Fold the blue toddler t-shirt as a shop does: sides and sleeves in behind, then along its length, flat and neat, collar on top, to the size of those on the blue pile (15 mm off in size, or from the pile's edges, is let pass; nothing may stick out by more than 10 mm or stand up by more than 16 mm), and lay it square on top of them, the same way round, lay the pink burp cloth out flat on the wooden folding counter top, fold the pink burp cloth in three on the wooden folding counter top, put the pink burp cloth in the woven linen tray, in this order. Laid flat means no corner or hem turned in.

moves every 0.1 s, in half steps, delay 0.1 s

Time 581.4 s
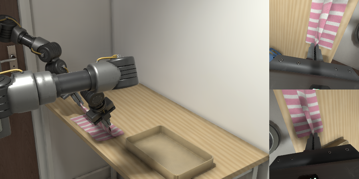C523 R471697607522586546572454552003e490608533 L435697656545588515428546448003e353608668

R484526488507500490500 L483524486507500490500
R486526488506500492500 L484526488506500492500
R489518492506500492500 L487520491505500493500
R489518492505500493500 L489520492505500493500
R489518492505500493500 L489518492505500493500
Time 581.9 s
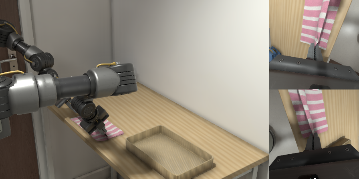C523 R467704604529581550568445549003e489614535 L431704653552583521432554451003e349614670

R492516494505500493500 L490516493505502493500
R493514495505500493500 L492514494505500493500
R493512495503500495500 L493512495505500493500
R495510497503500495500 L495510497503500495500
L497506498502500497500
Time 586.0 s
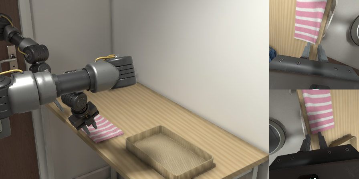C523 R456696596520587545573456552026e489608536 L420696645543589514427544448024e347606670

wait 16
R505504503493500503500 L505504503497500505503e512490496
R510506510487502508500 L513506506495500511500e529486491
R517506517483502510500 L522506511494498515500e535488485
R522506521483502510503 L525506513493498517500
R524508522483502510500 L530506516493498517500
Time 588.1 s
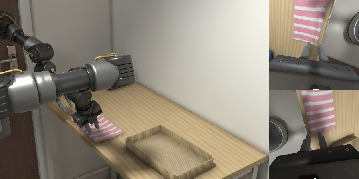C523 R458698599516592536576465555026e488607537 L423698647536593511424536446027e351604669

R525508523484502508500 L531508519493500517500
R527508524484502508500 L532510520493500517500
R528510527484502508500 L533510519494498515503
R526510526483502510500 L532512518494498515500
R524512522483502510500 L528512515494500515500
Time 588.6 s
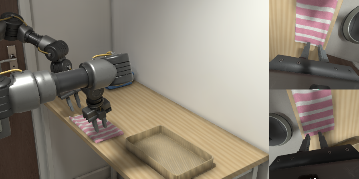C523 R465700605509597522579479558029e486607541 L432700652522597505421521443028e363604664

R522512518484502508500 L522512513493500517500
R517514514485502507500 L519512511494498515500
R514516512488502506500 L516516509496498512500
R509518511491502506500 L515520506497500508500
R509524509492502504500 L511526505497500508500
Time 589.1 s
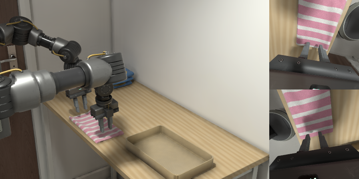C523 R469704609502600509581493558029e480610548 L437704655509600500419507442030e374607656

R509528509492500504500 L509528504497500508500
R508528506492500504500 L509526504497500508500
R507522505495500504500 L508522503498500506500
L503512502499500504500
R500504500 L500504500
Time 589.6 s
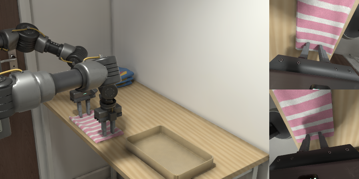C523 R471710611498600503581500558029e475614553 L439710656503600497419501442030e382613649

hold
hold
hold
hold
R500502500 L500502500
R500502500 L500504500
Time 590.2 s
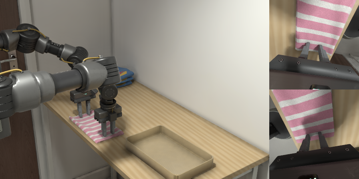C523 R471710611498600503581500558029e475615554 L439710656502600497419500442030e383613648

R500504500 L500504500
R500504500 L500504500
R500504500 L500506500
R500504500
L500504497
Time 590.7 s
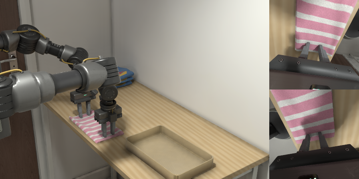C523 R471711611498600503581500558029e475616554 L439712656502600497419500442030e383614648

R497504498 L497504498
R493504495 L493506495
R490502493 L490506493
R489502492 L487506491
R487504491 L487504491
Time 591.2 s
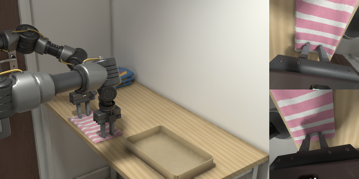C523 R470712610498600503581499558029e475616553 L438712655503600497419501442030e382614649

R489504492 L487504491
R492502494 L490504493
hold
hold
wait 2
R495504497 L495504497
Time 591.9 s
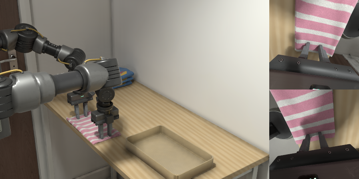C523 R468712609498600503581499558029e476616552 L436712653503600497419501442030e380614651

R492504494 L492506494
R487502494 L489504492
R484502491 L484504491
R484504488 L484506491
R484504488 L483504490
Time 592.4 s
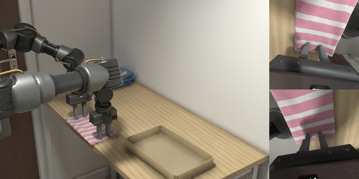C523 R466712608498600503581499558029e477616551 L434712652503600498419501442030e378614652

R482504487 L484504488
R484504488 L485506490
R488504489 L487504491
R489504492 L489504492
hold
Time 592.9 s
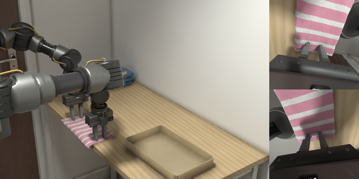C523 R462712605498600504581499558029e478616550 L431712650503600497419501442030e375613655

hold
hold
R498492499501500498500 L496494499501500498500
R497480498503500495503 L496482499505500496500
R497472498505500493500 L494472498506500495500
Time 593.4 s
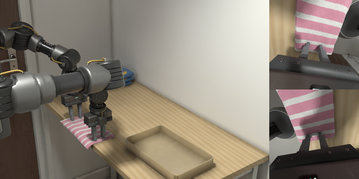C523 R461711604499600504581498558029e478616549 L430711649503600498419502442030e375613656

R495470497506500492506 L495470497507500493505
R493476493511498488500 L491476496509500487500
R491480489516498484506 L485480494511500481511
R487484484520498482500 L479484492512500476500
R483484478523498482507 L474484489511502474507
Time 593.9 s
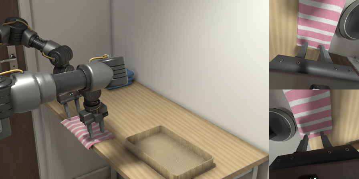C523 R460705602509599514580484558042e481612546 L427705648515599507420516442041e368608661

R481486474522498483500 L470486486511502474500
R482488473522498483506 L469488485510502475507
R483492476522498483500 L470492486512500476500
R481496479522498483506e493500510 L474494489512500476505e460506518
R482498484519498484500 L479498488511502478500
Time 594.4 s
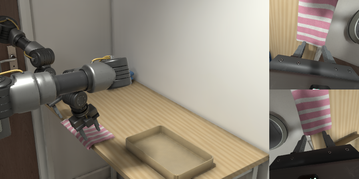C523 R455702596524591533575461554060e484611542 L420702645536592517425539446060e354609668

R483500486516496487505 L479502488508502481506
R483506486514496488500 L479508488507502483500
R483510486515496489505e475506529 L482510487507502483504
R484514488515496489500e468502538 L486512488507504483500
R487514491515496489503e465504539 L487514491507504483504
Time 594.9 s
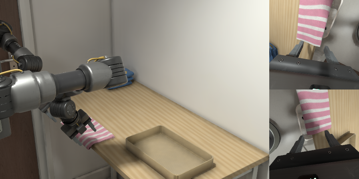C523 R451703592532582547568445549071e480613548 L415703641551583523432555451070e345614671

R489514495514498488500e459516544 L491516491507502483500
R492514497514496488500e458518542 L495514494509502484500
R497518500510498493500e473520525 L498518499505500489500
R504522501506500495504 L502522504505500493503
R509526504503500495500 L507526505503500495500
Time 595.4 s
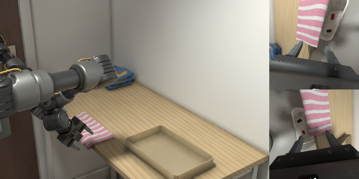C523 R449707592538573557561434544078e472616557 L414707640561575527439566456077e336625672

R511528505 L509526504503500495500
R508524506502500497500 L509524504502500494500
R506518502503500495500 L507518505
R502512501 L503510502502500497500
hold
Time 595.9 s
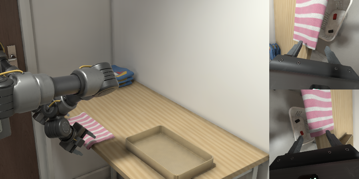C523 R451713593540570559559431542078e472623555 L416713642563572528441569457077e332633671

hold
hold
R507504505500500500506 L507504505500500500507
R513510509500500500510e523500477 L513510509500500500511
R518514513e529502469 L518514513
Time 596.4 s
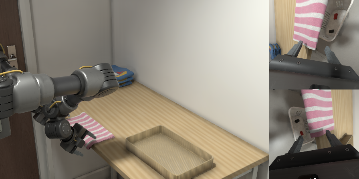C523 R452714593541570559558431542079e472623555 L416714642564571529442569458084e332634671

R522512513500500500503e529500469 L522512513
R521506515e523496475 L522506513
R520502514e522492479 L520504514
R518500513e517490483 L518500516
R518500513e513492485 L518500513
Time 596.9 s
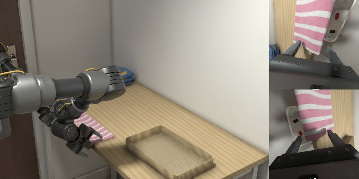C523 R457716597541570558558431542089e479623548 L422716646564571529442569458088e335635670

R515500510e514498483 L515500510
R510500507499500502496e513504482 L510500507500500500497
R503496502e512508484 L505496503
R500494500500500500489e510510485 L502494501500500500490
R500490500e509510484 L500490500
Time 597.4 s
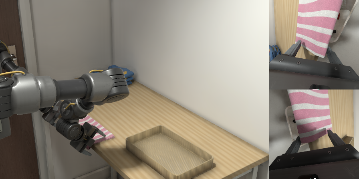C523 R460716599540571558559431543082e482623544 L424716648564571529442569458079e337634670

R499488502502500501493e509508484 L500488500500500500492
R498490499e507504490 L498490499
R497490498500500500492e502502497 L497490498500500500492
R495488497 L493490495
R493490495501500498491 L493490495500500500492
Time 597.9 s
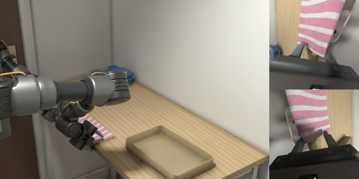C523 R459713599540571558559431543063e484625541 L424713648564571529441569458062e337633670

R493492495 L493492495
R495494497 L496492495
R497496498
hold
hold
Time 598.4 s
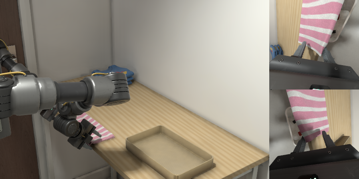C523 R458711598541570559559431542054e483626541 L423712647564571529441569458054e336632671

hold
R497496498500500500493 L498496499500500500492
R495494497500500500486 L497494498500500500483
R492492494 L495492497
R492492494500500500485 L493494495500500500490
R493494495 L495496497
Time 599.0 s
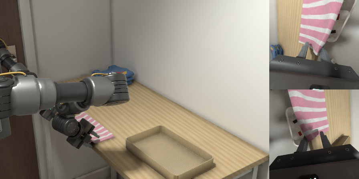C523 R457710597541570559559431542033e483626542 L422711646564571529442569458030e335631671

R495498497500500500491 L495498497500500500491
R495500497
R495500497500500500492 L495500497500500500491
R497500498 L495500497500500500492
R497502498500500500494 L497500498500500500497
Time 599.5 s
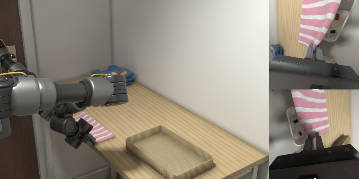C523 R456710596540570559559431542012e482627542 L421710646564571529441569458009e335631671

R497502498 L498502499
R497504498 L497502498500500500495
L497502498
R498502499
L498502499
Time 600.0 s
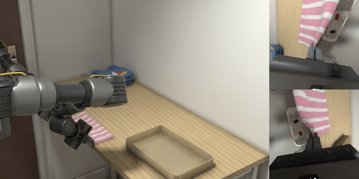C523 R455710596540570559559431542004e481628543 L420711645564571529442569458004e334631671

hold
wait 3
R502490501499500502500 L503490502499500502500
R506478502 L505478503e511474505
R509466504499500502500 L508466506498500503500
R510460507498500503500e507456505 L508462506
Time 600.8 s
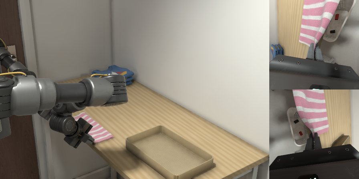C523 R455708596540571559559431543004e482627543 L421709646564572529441569458004e335629671

R511456508e508452503 L511456508498500503500
R513456509498500503500e511456495 L513456509498500503500
R516458512497500505500e513462485 L518456513497500505500
R520458514495500504500e514462483 L521458515497500505500
R524458517497500505500e517460476 L526458518497500505500
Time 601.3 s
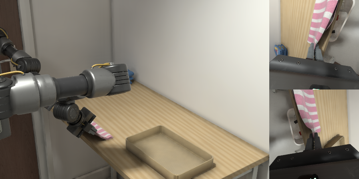C523 R458698598538573557561434544004e485616542 L424698648562574527439566456004e339619672

R527458521497500505500e518462474 L528460520497500505500
R529462521497500505500 L528462520495500507500
R529458521497500505500 L531456519495500507500
R531460519497498505500 L527458517497496505500
R529458521497494505500 L523458516498494506500
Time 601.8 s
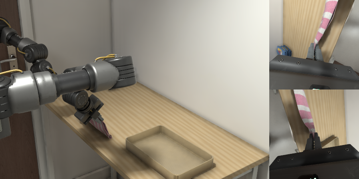C523 R465687603535576554564438546004e489607536 L431688653558578524436562454004e344609672

R532458520498494503500 L522458513499494504500
R532458520498494503500 L522458513498494503500
R534462521497494505500 L522464513497492505500
R535466523498492506500 L521466512497492505500
R543472526498488503500e511484471 L520472509498488503500
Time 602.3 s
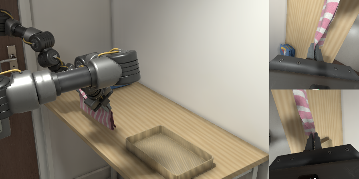C523 R473677609529579553564442551004e492601529 L437677656554581525437558449004e349601669

R549476527499482502500e511488471 L523474506499482502500e534474483
R554476531500478500500 L525478503500480500500e543472477
R557480533500478500500 L524478500500478500500e545476475
R556484532499480502500 L522484496499478502500
R551488531500480503500 L521488498499478502500
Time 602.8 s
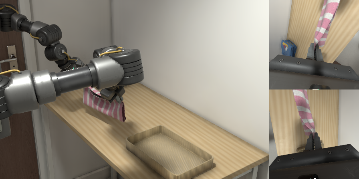C523 R486671616519581556556444561004e495598522 L442671658548582531444556439004e358594665

R546492528502480501500 L520494497499480502500
R545496527500482500500 L519494494500482500500
R542496527500482500500 L517496493502484501500
R538498529501484498500 L516496492502484501500
R533498526501484498500 L514498490500482500500e534490473
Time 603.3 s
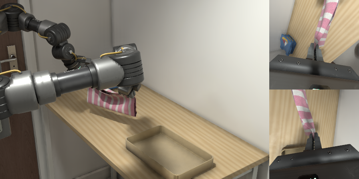C523 R498669624508581558545445570004e495600523 L448669657541582539455555430004e369593658

R530498524500484500500 L514498490501482498500e532486472
R526498518500484500500 L512498494500484500500e532488472
R521500515500484500500 L508500496500484500500e526484474
R513498509 L504498498e517490483
hold
